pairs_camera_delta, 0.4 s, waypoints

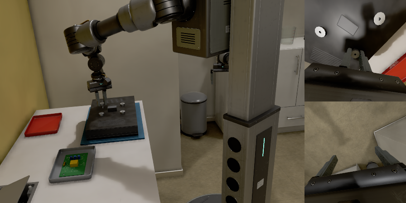R 437 -121 1900, 6 93 37, -99 0 15, 110. L -253 7 1520, 6 93 37, -90 21 -39, 23. Base. Camera 645, -6 -93 -37

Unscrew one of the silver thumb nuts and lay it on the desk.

R: position x=+1 y=-1 z=-1 rotation rx=+0.2 ry=+0.0 rz=+0.1 | L: position x=-48 y=+7 z=-67 rotation rx=+2.4 ry=+39.2 rz=+15.4 grip=-3 | base forward=+0 left=+0 turn_left=+0.0
